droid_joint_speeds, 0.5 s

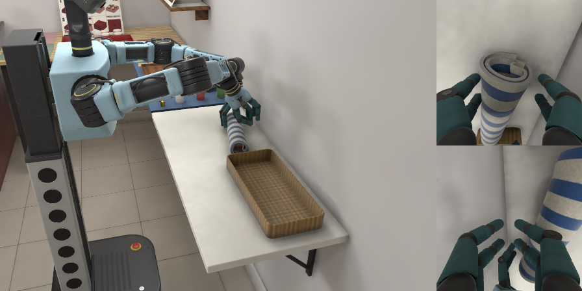R joints 108 13 -115 83 -103 61 77, 610 -26 98, 53 -1 -85, -85 1 -53, 16, tips 19 -16 131, 19 16 131, -19 16 131, -19 -16 131. L joints 84 20 -90 60 -82 76 38, 588 76 33, 0 -26 -97, 100 -1 0, 90, tips 19 53 131, 19 -53 131, -19 -53 131, -19 52 131. Torso joints 630. Base. Camera 131 -1238 730, 24 83 -50, 96 -27 1

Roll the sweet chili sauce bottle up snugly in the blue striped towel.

[-0.21, -0.21, 0.22, -0.72, 0.64, 0.49, -0.69, 0.59, 0.000, -0.020, 0.001, 0.000, 0.017, 0.000, 0.000, 0.018, 0.001, 0.000, -0.016, 0.001, 0.00, 0.00, 0.00, 0.00, 0.00, 0.00, 0.00, 0.20, 0.000, 0.000, 0.000, 0.000, 0.000, 0.000, 0.000, 0.000, 0.000, 0.000, 0.000, 0.000, 0.000, 0.000, 0.000, 0.000]
